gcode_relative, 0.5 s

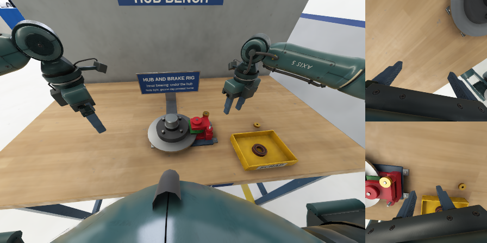R 458 -235 106, 0 -1 -100, 33 -94 1, 48. L 410 245 142, 0 0 -100, -81 -58 0, 110. Base. Head -5 46. Camera 110 -7 413, 69 -6 -72, -9 -100 0

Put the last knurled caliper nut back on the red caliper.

T1 G91 G1 X-7.4 Y-106.8 Z-30.1 A0.1 B0.0 C10.3 S48.1
